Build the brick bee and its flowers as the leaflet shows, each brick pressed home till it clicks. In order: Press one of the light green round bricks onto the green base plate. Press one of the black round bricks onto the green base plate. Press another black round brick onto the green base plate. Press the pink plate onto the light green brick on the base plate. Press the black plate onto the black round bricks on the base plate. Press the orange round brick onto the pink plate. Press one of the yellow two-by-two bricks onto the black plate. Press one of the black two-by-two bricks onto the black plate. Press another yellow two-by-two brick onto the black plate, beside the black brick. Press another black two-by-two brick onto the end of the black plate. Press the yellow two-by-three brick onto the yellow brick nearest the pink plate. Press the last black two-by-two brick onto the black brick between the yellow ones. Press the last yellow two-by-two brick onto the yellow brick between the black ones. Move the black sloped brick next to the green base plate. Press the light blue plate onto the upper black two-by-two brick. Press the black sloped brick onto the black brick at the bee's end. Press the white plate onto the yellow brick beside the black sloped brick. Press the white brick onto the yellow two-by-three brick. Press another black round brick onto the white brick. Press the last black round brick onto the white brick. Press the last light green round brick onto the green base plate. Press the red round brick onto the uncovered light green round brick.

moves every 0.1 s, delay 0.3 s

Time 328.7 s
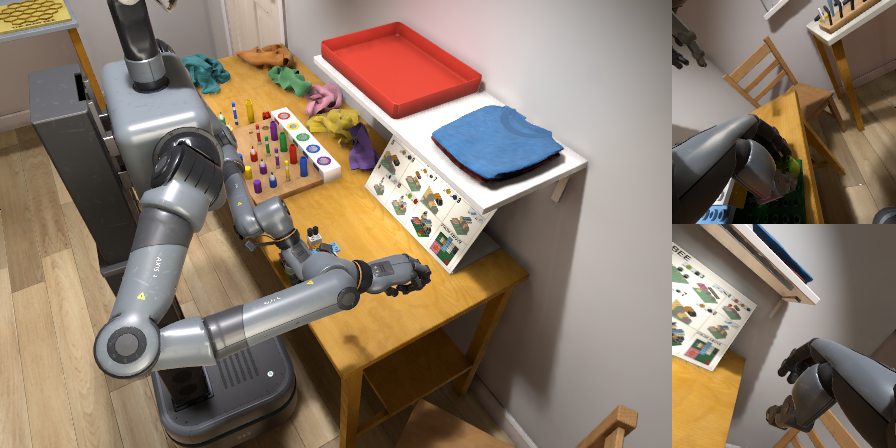C546 R536702402545588513585453523044t517516624i526577625m506577625r487540567e420659341 L477748433500600498425501566023t517472623i525433624m506432624r486457557e414702528

L500511501t503473490i499512497m500511496
L500506501
L500501501
L500500501500500501500
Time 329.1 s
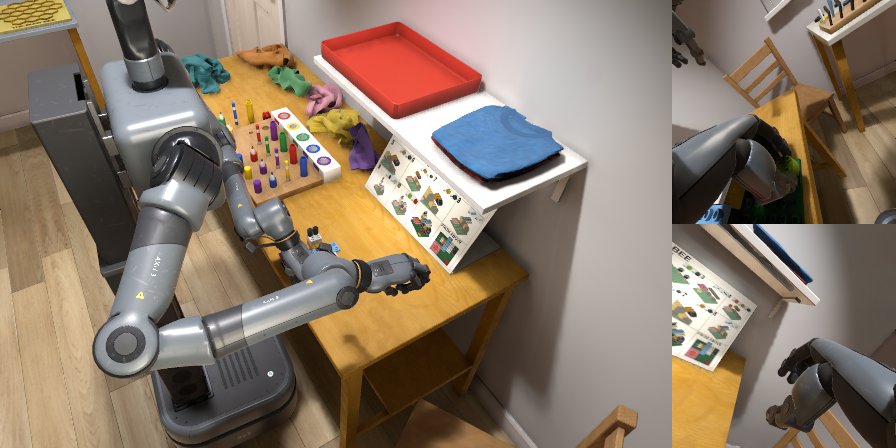C546 R536702402545588513585453523044t517516624i526577625m506577625r487540567e420659341 L477749433501600498425502566023t517473623i525434623m506434623r486457556e413702528

hold
hold
Lt502480494i499509498m500509497
L500500501t501493498i500503499m500503499
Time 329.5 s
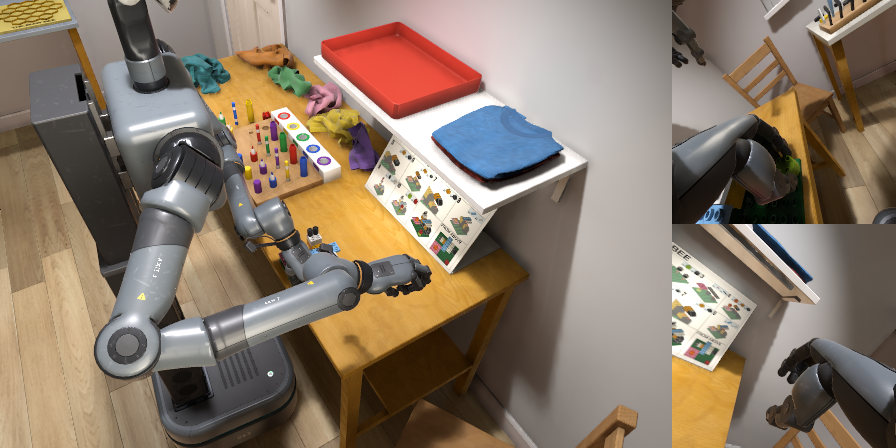C546 R536702402545588513585453523044t517516624i526577625m506577625r487540567e420659341 L477749433500600498425502566023t517472623i525433624m506433623r486457556e413702528

Lt500501500i500499500m500499500
Lt500501500i500499500
L500500500t500502500i500498500m500499500
L500499500t500502500i500498500m500498500
L500495500t500507500i501494500m500494500r500501502
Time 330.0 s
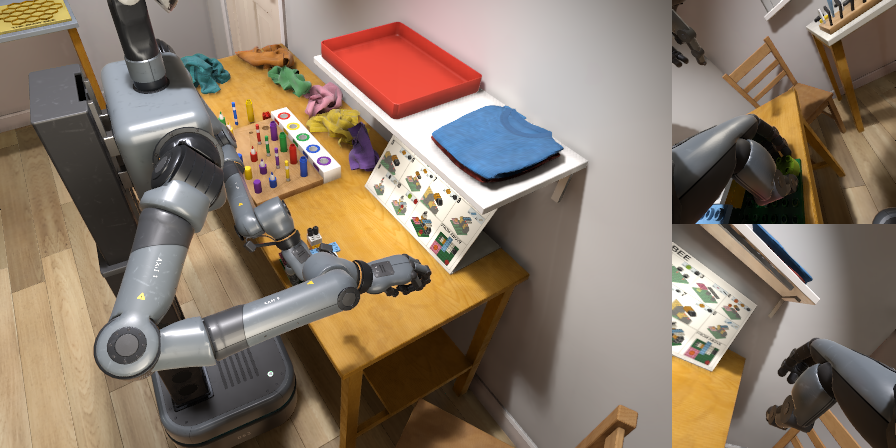C546 R536702402545588513585453523044t517516624i526577625m506577625r487540567e420659341 L477749434500600498425502566026t517474623i525432624m506431623r486457556e413702528

L500490500t500512500i501489500m500487500r500501505
L500485500t500516501i501484501m500483501r500501505
L500480501t500516501i501485501m500485501r500501505
L503474509500498500500i501491500r500501505
L507470518501496500500t500505500r500501505
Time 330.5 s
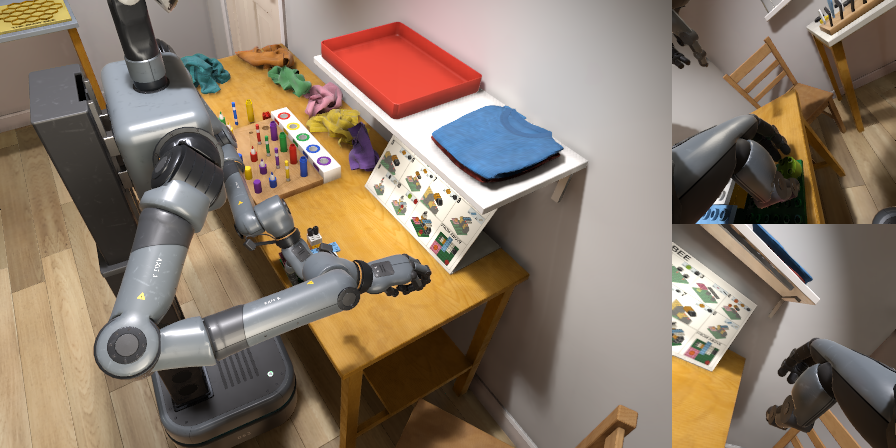C546 R536702402545588513585453523044t517516624i526577625m506577625r487540567e420659341 L477747434500600498425501566040t517481623i526425624m506425623r487458558e413702528

L511468527501495501500
L514466536501493501500i500499500e504492520
L514468541500492501500e502491523
L514470543500492501500
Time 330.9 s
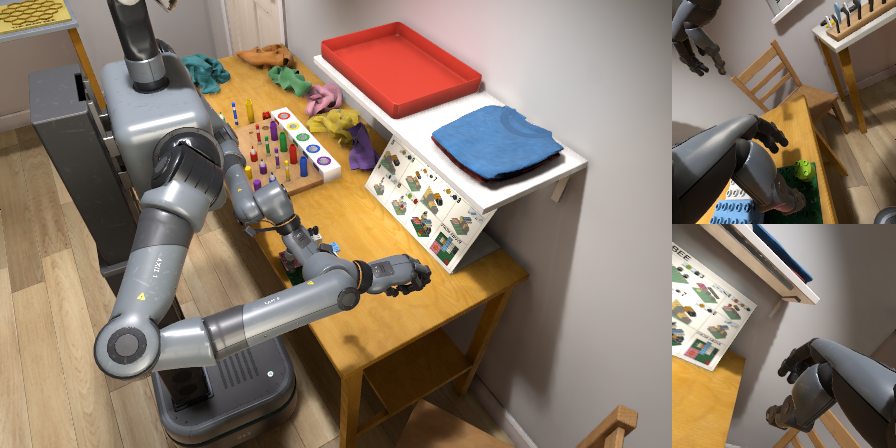C546 R536702402545588513585453523044t517516624i526577625m506577625r487540567e420659341 L479735439500600498423501563069t517496624i527411625m506410624r487459566e415700532

L513472544501492501500
L512473545501492501500
L511475547501492501500
L509477548501493501500
